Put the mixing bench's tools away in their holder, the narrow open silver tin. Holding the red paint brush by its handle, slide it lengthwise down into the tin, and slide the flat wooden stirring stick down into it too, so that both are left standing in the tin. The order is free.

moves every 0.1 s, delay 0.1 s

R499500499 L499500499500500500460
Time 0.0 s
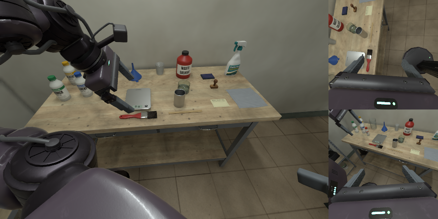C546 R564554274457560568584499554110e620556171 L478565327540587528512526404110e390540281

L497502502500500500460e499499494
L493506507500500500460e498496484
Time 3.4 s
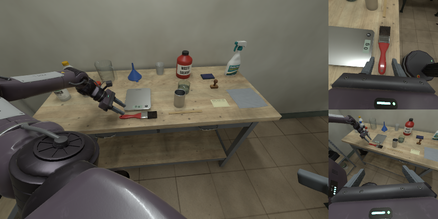C546 R564554274457560567584499554110e620556170 L447638379564577506509500400051e397550304

L513524500
L510519500
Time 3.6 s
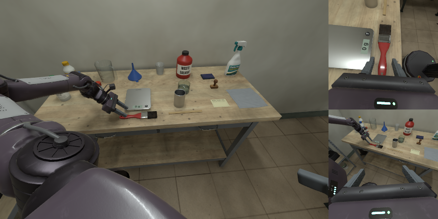C546 R564554274457560567584499554110e620556170 L450644380564576506509500400051e399552307

L507513499
L504508499
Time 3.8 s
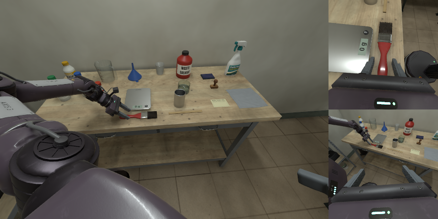C546 R564554274457560567584500554110e620556170 L452648380564576506509500400051e400553308

L502504498
hold
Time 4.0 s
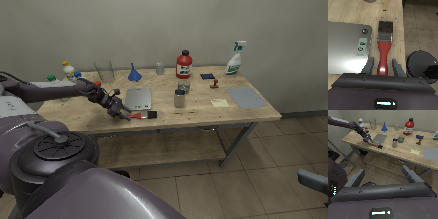C546 R564554274457560567584499554110e620556170 L453650380564576506509500400051e400553309

hold
hold
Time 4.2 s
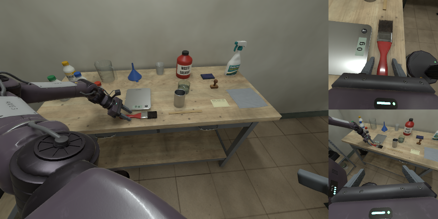C546 R564554274457560567584499554110e620556170 L453650380564576506509500400051e400553309

L500499499500500500460
L500499499500500499460
L500499499500500500460
hold
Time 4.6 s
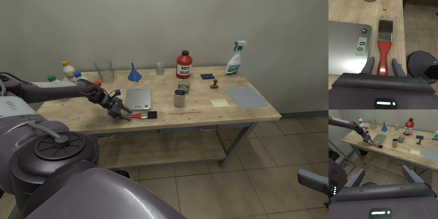C546 R564554274457560567584499554110e620556170 L453650380565576506510500400051e400553309

L501498498500500500460
L501499498501500500468
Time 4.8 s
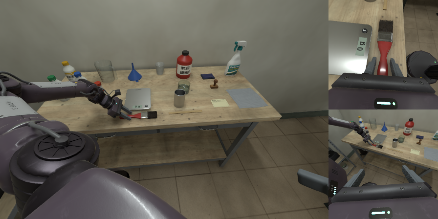C546 R564554274457560567584499554110e620556170 L453650380564576506509500400027e400553309

L500499499
hold
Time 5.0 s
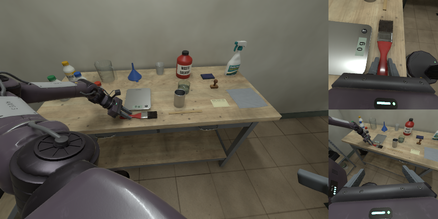C546 R564554274457560567584499554110e620556170 L453650380564576506510500400026e400553309

L500495499
L500488499
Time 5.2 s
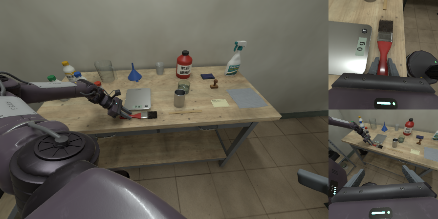C546 R564554274457560567584499554110e620556170 L453650380564576506510500400026e400553309

L500475498
L500461498e493494488
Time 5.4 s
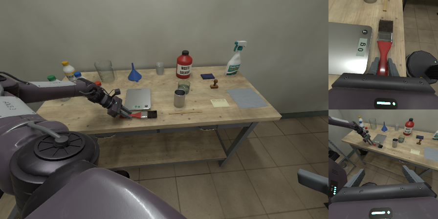C546 R564554274457560567584500554110e620556170 L453647380564577506510500400026e399551307

L502451499496496499500e493496488
L506449500489488497500
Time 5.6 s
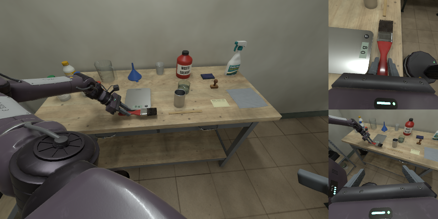C546 R564554274457560567584499554110e620556170 L453637380564577507511500401026e397550303

L510455502483481496500
L515466505479477496500
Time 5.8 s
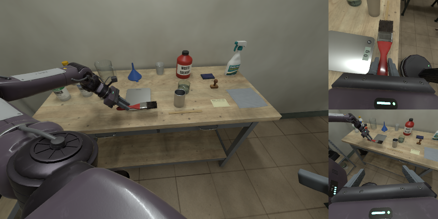C546 R564554274457560567584499554110e620556171 L455626381565576507522490403026e396550302

L520475507478474496500
L524480508477474496500
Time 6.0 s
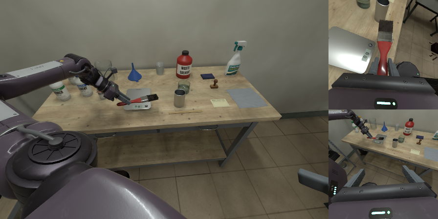C546 R564554274457560567584499554110e620556171 L458620382566575506539473412026e397551304

L527481508477474495500
L531482510477474495500
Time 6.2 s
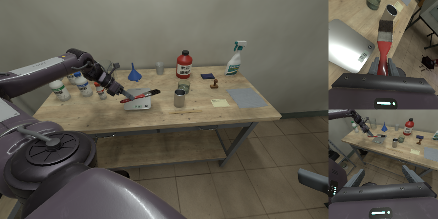C546 R564554274457560567584500554110e620556170 L464616384567574506554457427026e398552306

L533481511477475495500
L534480511477475496500
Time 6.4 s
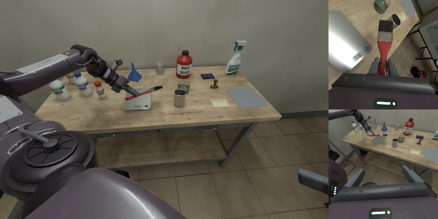C546 R564554274457560567584499554110e620556170 L471612387568573506564444448026e401554310

L534478512477475496500
L534477512477476495500
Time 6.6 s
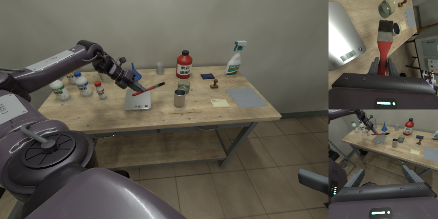C546 R564554274457560567584499554110e620556170 L478608389569572507570435471026e404555314

L534476511476476495500
L533475511476476496500
